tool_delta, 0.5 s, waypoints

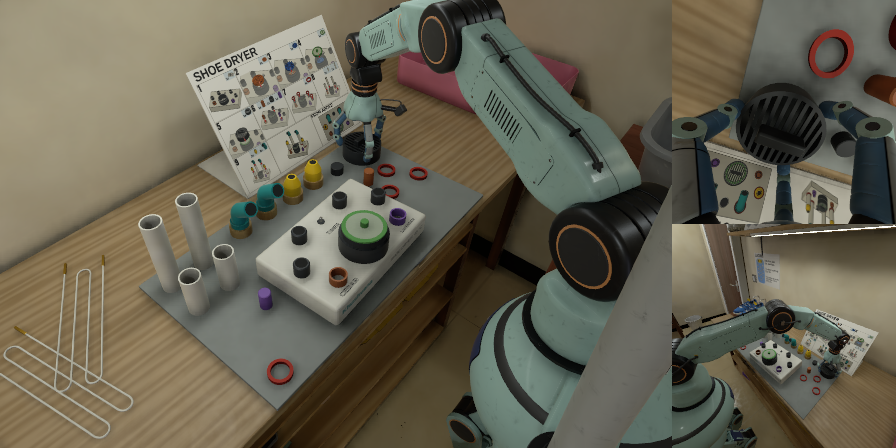R 69 716 1016, 0 100 0, -74 0 -68, 93, tips 0 -57 147, 45 25 146, -47 26 147. Base. Camera 756, 0 70 71, 100 -1 0

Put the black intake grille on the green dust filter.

R506506479500500498483t500521498i474485495m527485495 B500500500
